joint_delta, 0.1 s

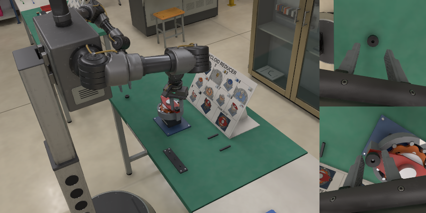R joints 82 9 -110 96 -70 -10 135, 457 -74 148, 0 0 -100, -66 75 0, 34. L joints 74 54 -123 114 -50 -27 54, 348 363 69, 0 0 -100, 100 1 0, 46. Torso joints 894. Base. Camera -126 -1241 1116, 31 75 -59, 89 -45 -9

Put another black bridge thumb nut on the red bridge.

R526492460510539514211500 L501500500501499500501500
